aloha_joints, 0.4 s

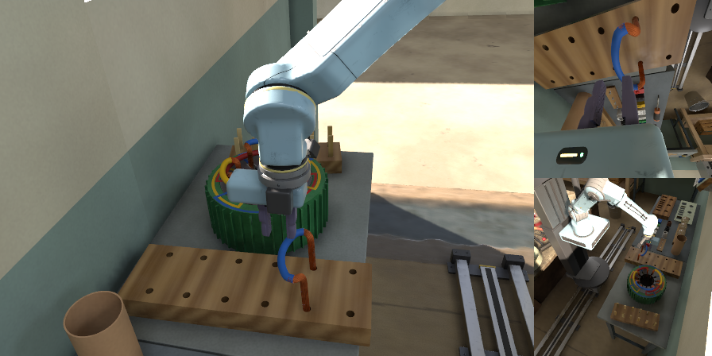R joints 29 42 38 98 -48 59 -83, 590 -36 156, 1 0 -100, -100 0 -1, 25. Torso joints 536. Base. Camera 475 436 561, 24 -80 -55, -97 -23 -8
[0.502, 0.738, 0.658, 1.714, -0.840, 1.027, -1.450, 0.35, 0.536, 0.000, 0.000, 0.000]

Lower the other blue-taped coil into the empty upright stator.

[0.495, 0.757, 0.653, 1.728, -0.847, 0.993, -1.439, 0.35, 0.536, 0.000, 0.000, 0.000]
